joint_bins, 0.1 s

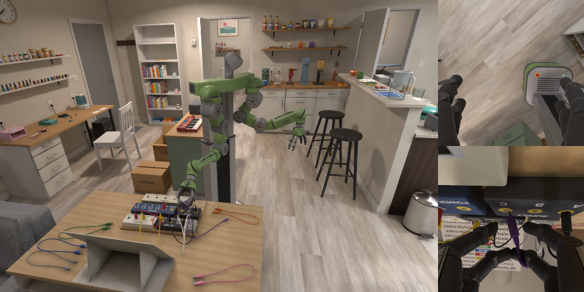R joints 71 -33 22 107 37 -47 -112, 284 -574 872, 53 -68 -50, 76 64 -8, 33, tips 19 -25 147, 18 24 146, -18 5 140, -18 -6 140. L joints 34 -39 94 63 74 -164 130, 363 385 980, 0 0 -100, 0 -100 0, 126, tips 18 74 147, 18 -74 147, -18 -74 147, -18 74 147. Torso joints 731. Base. Camera 1329 -1071 1775, -73 54 -43, 61 79 -4

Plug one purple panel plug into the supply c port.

128 128 128 128 128 128 128 21 128 133 128 128 124 128 128 128 128 128 128 128 128 128 128 128 128 128 128 255 128 128 128 128 128 128 128 128 128 128 128 128 128 128 128 128
